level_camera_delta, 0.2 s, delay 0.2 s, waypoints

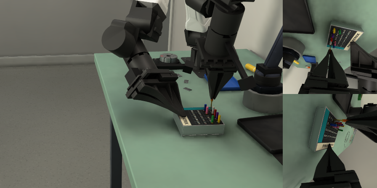R 98 364 768, 43 56 -71, 49 -80 -33, 0. L 166 327 788, -6 92 38, -99 -1 -13, 4. Camera 397, 1 39 92, 100 -3 0

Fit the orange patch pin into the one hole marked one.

R499500500500500500500 L500502500500500500496
